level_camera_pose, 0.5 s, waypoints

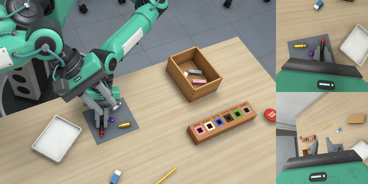R -15 675 398, 60 75 -27, -78 48 -40, 28. L -29 958 498, 4 83 -55, -100 0 -7, 13. Camera 976, 8 84 54, 100 -9 0
R496669350560575473422548460028 L493740374504583445400500493013

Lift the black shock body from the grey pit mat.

R506674354564576486427565518028 L498728376503583444400499494000
